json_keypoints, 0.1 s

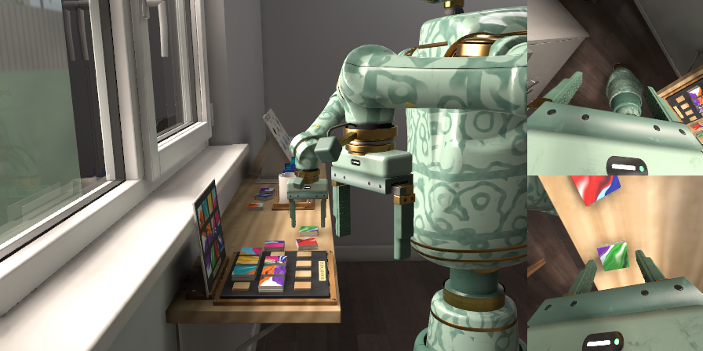R 357 -347 33, 1 -1 -100, 100 -2 1, 70. L 259 436 240, 0 0 -100, 57 -82 0, 110. Base. Camera 329 1181 480, 9 -98 -20, -100 -9 -4
{"right": {"points": [355.7, -346.3, 152.5, 311.4, -346.3, 32.2, 401.6, -348.5, 32.8]}, "left": {"points": [258.9, 436.9, 359.6, 295.8, 383.1, 239.7, 221.4, 489.8, 239.5]}, "base": [0.0, 0.0, 0.000]}

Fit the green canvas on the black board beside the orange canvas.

{"right": {"points": [356.6, -345.4, 140.2, 312.2, -344.6, 19.9, 402.4, -348.5, 20.5]}, "left": {"points": [259.0, 437.0, 359.6, 295.9, 383.2, 239.7, 221.5, 489.9, 239.5]}, "base": [-0.1, 0.1, 0.000]}
